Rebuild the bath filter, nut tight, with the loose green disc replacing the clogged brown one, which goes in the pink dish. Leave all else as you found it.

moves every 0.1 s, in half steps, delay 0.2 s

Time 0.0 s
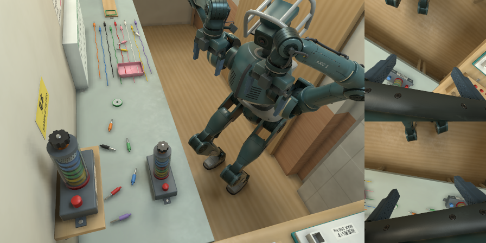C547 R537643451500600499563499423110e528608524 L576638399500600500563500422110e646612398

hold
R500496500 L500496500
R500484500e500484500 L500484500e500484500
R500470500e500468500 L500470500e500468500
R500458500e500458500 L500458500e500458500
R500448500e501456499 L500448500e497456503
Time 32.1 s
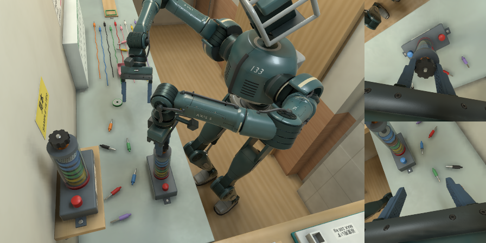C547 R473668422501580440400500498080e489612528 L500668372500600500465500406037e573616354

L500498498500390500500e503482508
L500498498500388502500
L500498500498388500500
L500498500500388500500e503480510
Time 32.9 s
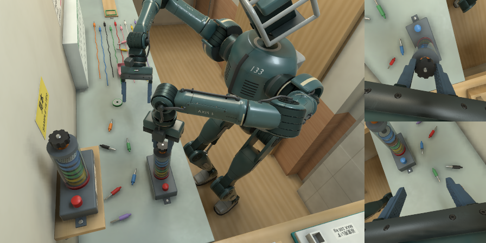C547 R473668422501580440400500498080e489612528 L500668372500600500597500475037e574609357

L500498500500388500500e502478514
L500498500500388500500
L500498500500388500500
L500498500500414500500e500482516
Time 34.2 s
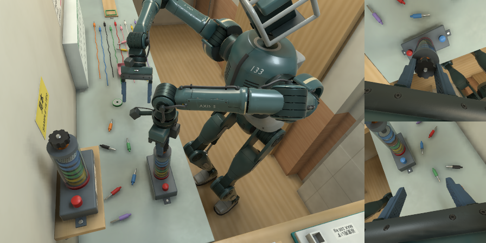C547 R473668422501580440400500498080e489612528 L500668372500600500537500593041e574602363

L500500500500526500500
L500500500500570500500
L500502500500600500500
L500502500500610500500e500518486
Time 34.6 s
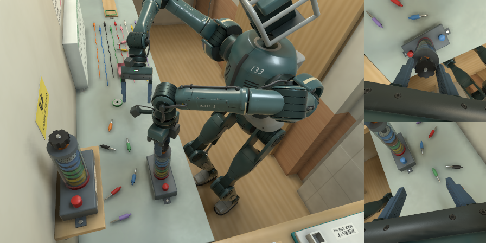C547 R473668422501580440400500498080e489612528 L500668372500600500551500586045e574602362

L502500500498612500500
L500500500498612500500
L500502500500612500500e497518490
L500500498500612498500
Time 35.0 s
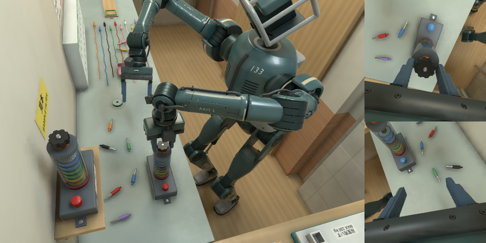C547 R473668422501580440400500498080e489612528 L500668372500600500598500522045e574606359

L500498500500610500500
L500500500500612500500e499516490
L500502500500612500500
L500500500500610500500e497512493
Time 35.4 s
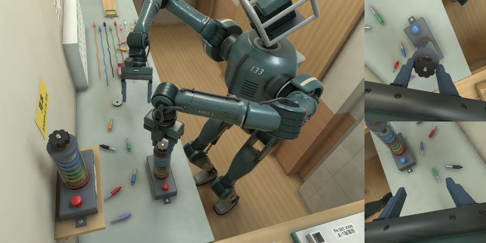C547 R473668422501580440400500498080e489613528 L500668372499600500582501442045e574611356

L500500500500610498500
L500500500498612500500
L500502500500612500500e499514494
L500500500500612500500
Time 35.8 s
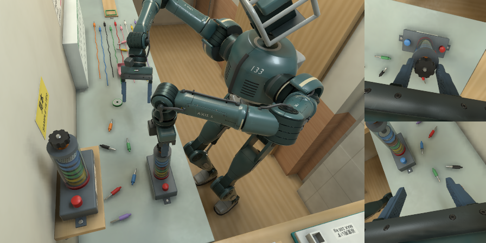C547 R473668422501580440400500498080e489612528 L500668372500600500512500401045e574614355

L500500500500610500500
L500500500500610500500e498510498
L500500500498612500500
L500500500498612500500
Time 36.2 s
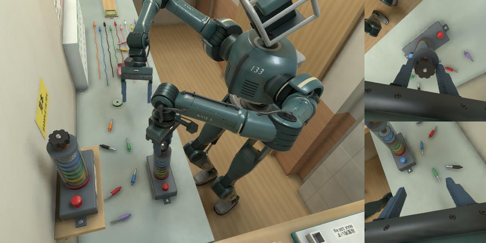C547 R473668422501580440400500498080e489612528 L500668372500600500435500424045e573618353

L500502500500612498500e496510497
L500500500500610498500
L502500502500612500500
L500500500500612500500e501512496
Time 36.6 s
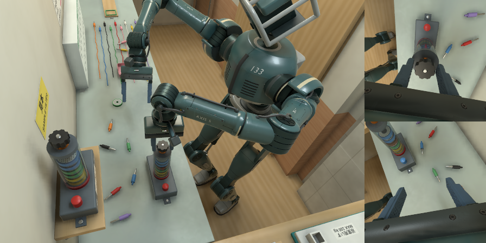C547 R473668422501580440400500498080e489612528 L500668372500600500400500498045e573620353

L500500498500612500500
L500500500500612500500e500506498
L500500500500612500500
L500500500500612500500
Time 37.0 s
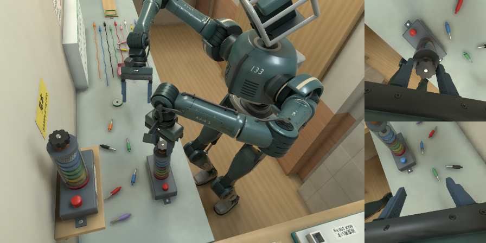C547 R473668422501580440400500498080e489612528 L500668372500600500431500572045e572622352

L500502500500586500500e496506499
L500500500500542500500
hold
hold
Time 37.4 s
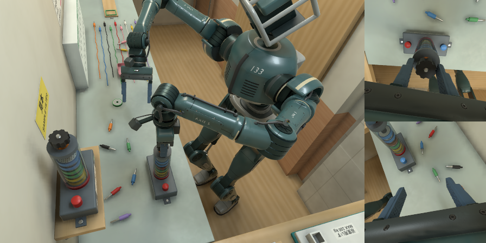C547 R473668422501580440400500498080e489612528 L500668372500600500493500600045e572624352

L500500500500500500460
L500500500500500500460
L500500500500500500460
L500500498500498500464
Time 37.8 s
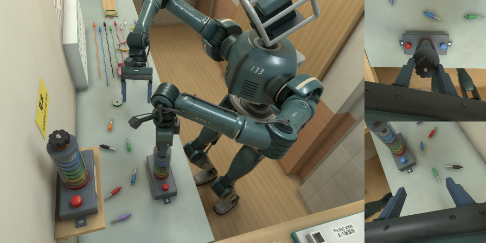C547 R473668422501580440400500498080e489612528 L500668372500600500495500600038e572624352

hold
hold
L500500498500476500500
L500500498500432500500
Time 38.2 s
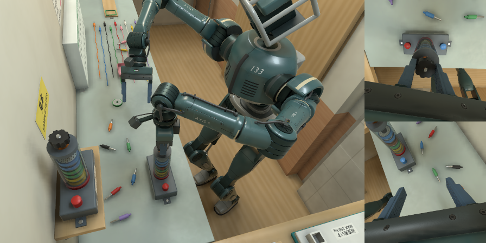C547 R473668422501580440400500498080e489612528 L500668372500600500495500600035e572624352

L500500498500400500500e502490502
L500500498500388500500
L500500498500386500500e502488502
L500500498500386500500
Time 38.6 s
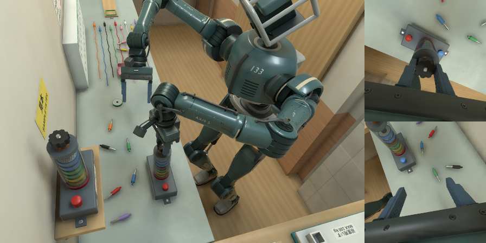C547 R473668422501580440400500498080e489612528 L500668372500600500445500584035e572623352

L500500498500388500500e504488503
L500500498500386500500
L500500498500386500500
L500500498500388500500e503484505
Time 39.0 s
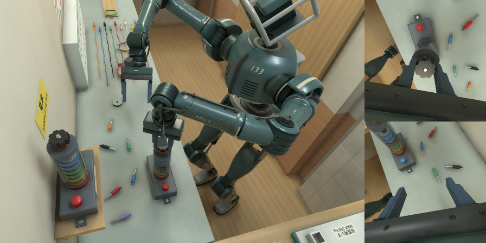C547 R473668422501580440400500498080e489612528 L500668372500600500401500515035e572621352

L500500498500388500500
L500500498498386500500
L502500498498386500500e503486505
L502500498500386502500
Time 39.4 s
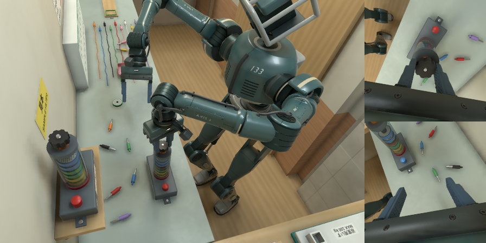C547 R473668422501580440400500498080e489612528 L500668372500600500422500437035e573618353

L502500498500388500500e505482505
L502500498500386500500
L502500498498388500500
L502500498500388500500e501484508
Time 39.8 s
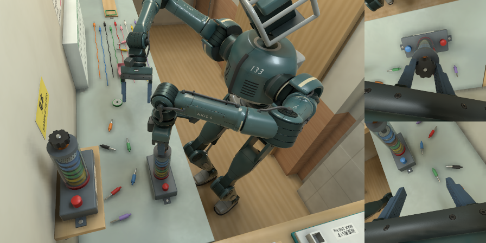C547 R473668422501580440400500498080e489612528 L500668372500600500495500400035e573615354

L502500498500388500500
L502500500500386500500e501480510
L502500500500386500500
L502500500500388500500
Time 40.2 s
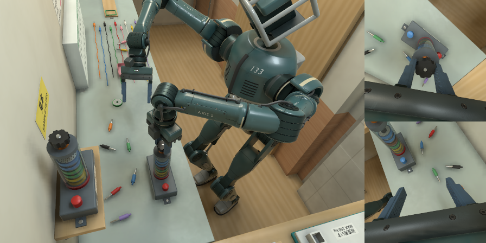C547 R473668422501580440400500498080e489613528 L500668372500600500571500429035e574612356

L500500500500388500500e502480512
L500500500500388500500
L500500500500388500500
L500500500500390500500e502478514
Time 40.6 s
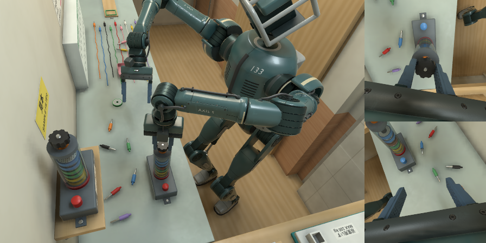C547 R473668422501580440400500498080e489612528 L500668372500600500600500506035e574609358

L500498500500390502500
L500498500500390502500
L500498500500412500500e502484514
L500496500500456500500
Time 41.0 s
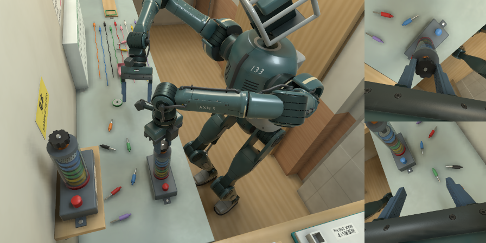C547 R473668422501580440400500498080e489612528 L500668372500600500564500577035e574604361

L500494500
L500496500
hold
hold
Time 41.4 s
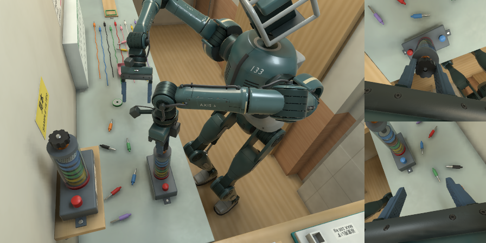C547 R473668422501580440400500498080e489612528 L500667372500600500538500593035e574602363

hold
R511500481500498500500 L500480500
R522500459500494500500 L502460498
R535500436500490500500 L510452489500500502500
R543500423500486500500 L518456474497498504500
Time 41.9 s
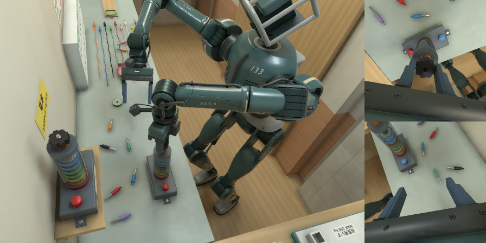C547 R475668419502580440400500497080e489612527 L500664372500600500538500592035e575602363

R549500414500486500500 L534472448495496505500e545484480
R551498410500486502500 L549488424495496505500e563488467
R551498408500484502500 L559494411495496507500e573494458
R551500408498484500500 L561496410493494509500e577498458
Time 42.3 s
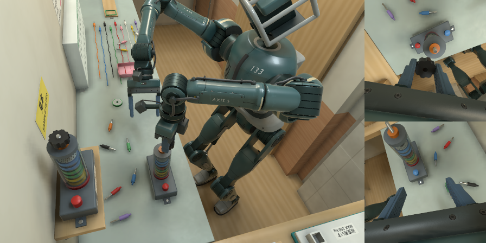C547 R484668402508580440401500487080e487611512 L505656364497600497536504593035e581598361

R549508410498488500500 L561496410491494509500e576504464
R545520413500490500500 L561496410491494507500e574518462
R535538422500492500500 L559496411493494507500e571532458
R523550435 L554496419493494507500e563540458
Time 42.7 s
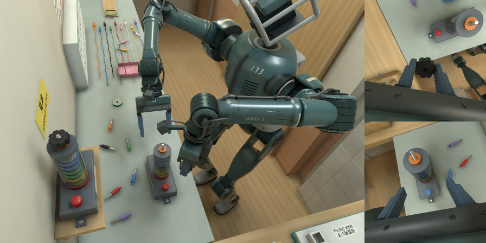C547 R495669383514580441403500476080e488611492 L519655344491599491532511594035e597598352

R515550454498498500500 L543496437495496505500
R508538471 L531496456495498503500
R502520486 L515498478
R500506498
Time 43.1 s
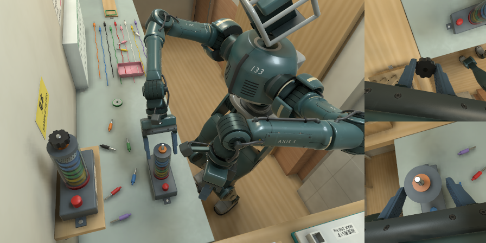C547 R500679370516580442404500473080e490618476 L529654328486598487528516594035e611605344

hold
hold
hold
hold
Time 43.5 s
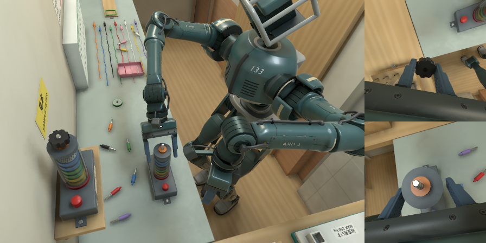C547 R501681369516580442404500473080e490619474 L530654326486598486528517594035e613606343

R501504494500500500493
R502508488498500500500
R503508490498500500493
R502504498500500500494
hold
R500500500
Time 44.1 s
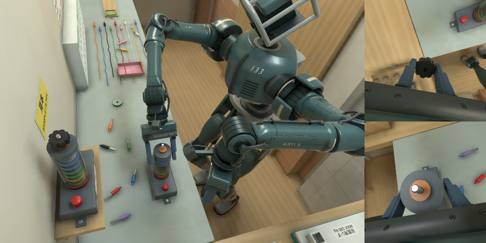C547 R501682367516579441404500473070e491620473 L530654326486598486528517594035e613606343

R498500500500500500493
R500500500
R500500500500500500493
hold
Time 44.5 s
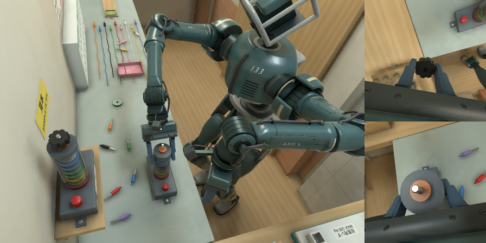C547 R501682367516579441404500473060e491620473 L530654326486598486528517594035e613606343

hold
hold
R500480500500500500493
R500460500
R500438500 L500498500
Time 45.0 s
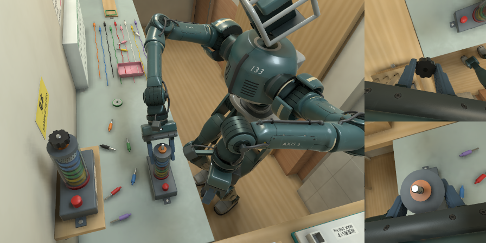C547 R501682368516579441404500473059e491620473 L530654326486598486528517594035e613606343

R500424500
R500410500
R500408500
R500408500e520462505
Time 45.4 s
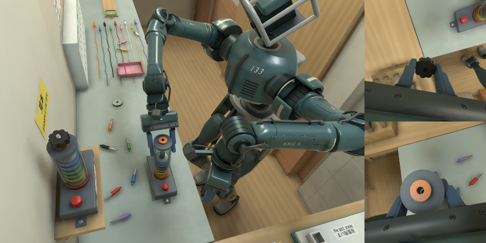C547 R501668367516579441404500473059e492616475 L530654326486598486528517594035e613606343

R500408500
R500414500
R500424500
R500442500
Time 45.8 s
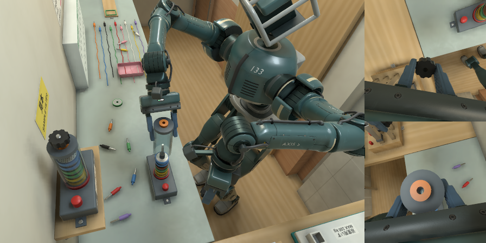C547 R501648368516579441404500473059e496608475 L530654326486598486528517594035e613606344

R502460500
R500480500
hold
R500500500
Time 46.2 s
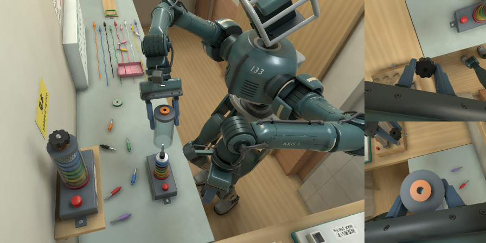C547 R501637368516579441404500473059e499604474 L530654326486598486528517594035e613606344

hold
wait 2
R477500507500510500500
R450502511500520500500
R431508516500528500500
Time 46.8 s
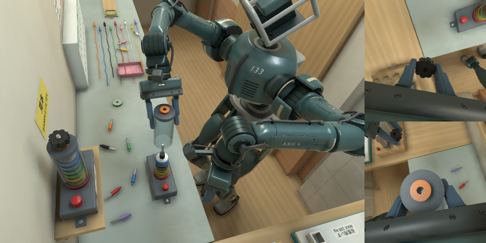C547 R501636368516579441403500474059e499604474 L530654326486598486528517594035e613606344

R421520519500534500500
R419538519500534502500
R421558519500534502500e489504519
R431576518500530500500e488510514
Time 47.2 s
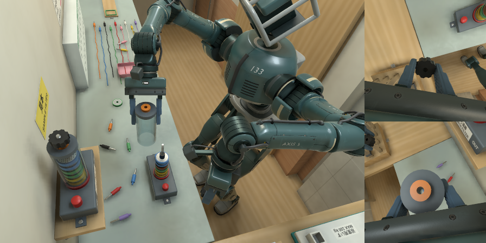C547 R485640371503579439400500496059e497603478 L530654326486598486528517594035e613606344

R441584516500526500500e485518508
R445590514500522500500e486522502
R448592513500522500500
R450592513500522500500
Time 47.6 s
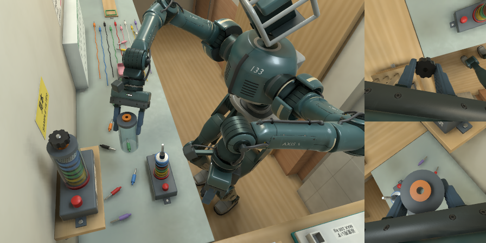C547 R471656375489579440401500517059e494606481 L530654326486598486528517594035e613606344

R456592512500520500500
R468594510500514500500
R483590506500508502500e485542492
R493572503
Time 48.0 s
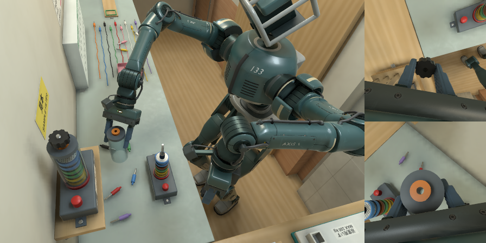C547 R460677377481579442405500532059e491612479 L530654326486598486528517594035e613606344

R498550502
R500532500e492524499
R500520500e492522503
R500508500
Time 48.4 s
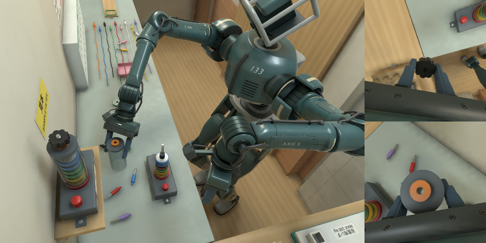C547 R459691378479579442406500534059e489620477 L530654326486598486528517594035e613606344

hold
hold
R500502500
R500500500500500500521
R500498500
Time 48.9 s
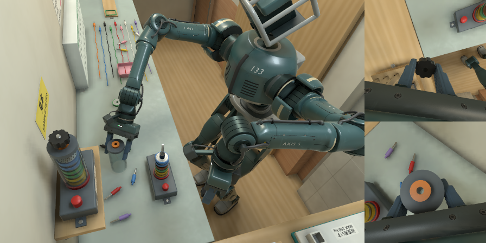C547 R459693378479579442406500534059e488623478 L530654326486598486528517594035e613606344

hold
hold
R502496502
R503480510
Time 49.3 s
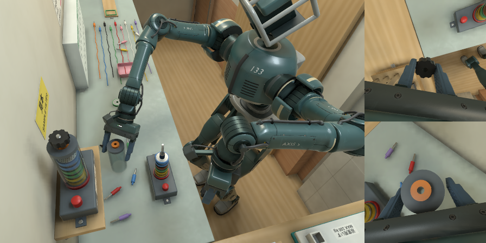C547 R459692378479579442406500534080e488622478 L530654326486598486528517594035e613606344

R505460519
R512438528
R517420535
R525416536500494498500
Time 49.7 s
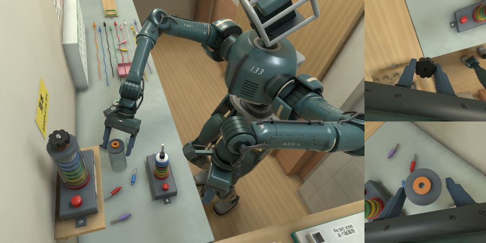C547 R460686381479579442406500534080e488619481 L530654326486598486528517594035e613606344

R536424527500486498494
R551450509502478500500
R564478489502470500496
R570498480500466500500
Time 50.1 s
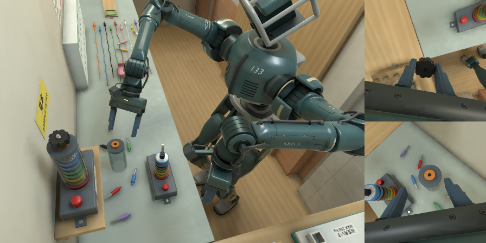C547 R466670387483579441404500528074e489610491 L530654326486598486528517594035e613606344

R570504478500464500496
R570502478500464500500
R570502476500464500495
R571510472500464500500
